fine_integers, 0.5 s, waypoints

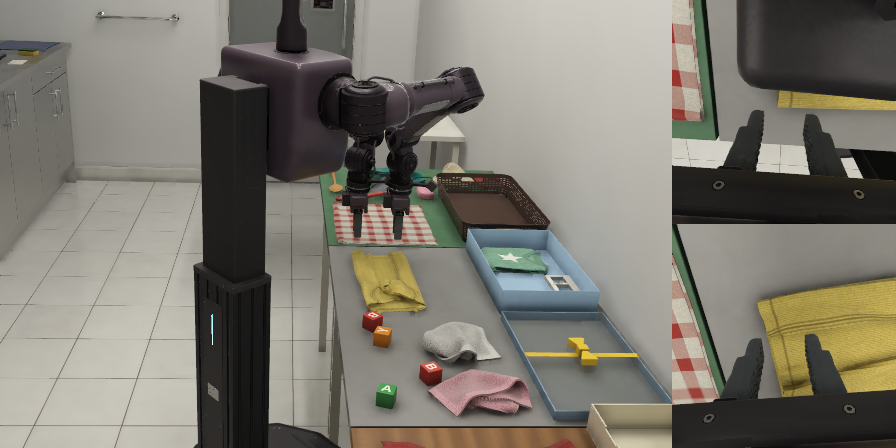R 443 -12 887, 2 1 -100, -66 -75 -2, 35. L 362 66 887, 3 1 -100, -65 -76 -3, 33. Base. Camera -1079 -1383 1705, 64 68 -37, 74 -67 4
44336,-1180,88668,-29284,11029,-228,3486,36162,6593,88731,-29236,10907,-435,3348,0,0,0

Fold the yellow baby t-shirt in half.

45095,-1095,88675,-29650,10316,71,3486,36089,6029,88734,-29626,10344,59,3648,-7,2,2
